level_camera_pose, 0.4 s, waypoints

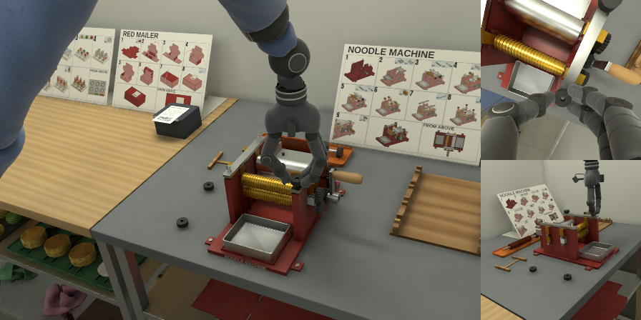R 57 575 853, 0 100 0, 99 0 -14, 18, tips 0 -21 175, 15 20 177, -15 21 178. Base. Camera 760, -6 52 85, 99 11 0
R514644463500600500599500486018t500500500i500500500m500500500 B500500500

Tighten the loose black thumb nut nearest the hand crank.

R515644464500600500556500417003t500521491i500484494m500481493 B500500501
